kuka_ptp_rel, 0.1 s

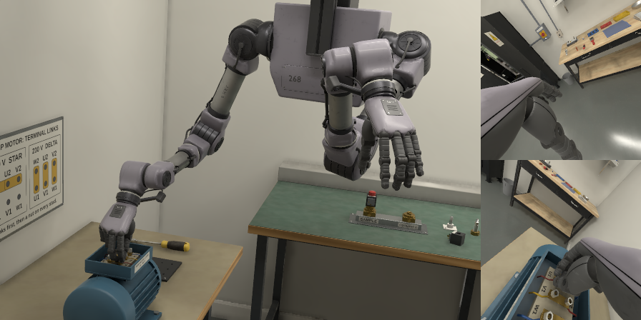R joints -13 24 98 26 -48 -5, 407 -389 212, 0 1 -100, 99 12 0, 0, tips 15 40 124, 21 56 125, 5 56 125, -12 42 57, -27 39 53. L joints 42 -13 102 -36 -110 20, 565 263 599, 0 0 -100, -80 -61 0, 96, tips 15 12 123, 26 -105 124, 5 -106 125, -16 -106 122, -40 -102 103. Torso joints 719. Base. Camera 1638 436 883, -89 -37 -26, -40 91 7

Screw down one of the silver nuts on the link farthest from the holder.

R: PTP_REL {A1 0.43, A2 -3.27, A3 -0.85, A4 -10.33, A5 -1.21, A6 12.07}
R: GRIP(0.0)
